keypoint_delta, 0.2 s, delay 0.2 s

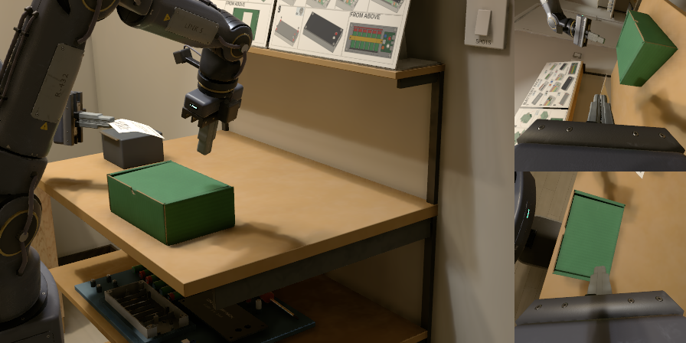R -105 351 1274, -22 93 31, 58 -13 81, 0. L -326 353 1495, 95 5 -32, -7 100 -6, 0. Base. Camera 1287, -1 30 95, 100 3 0

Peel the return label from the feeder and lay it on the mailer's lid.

R500500500500500500500500500 L537497411499508502501499503 B500500500
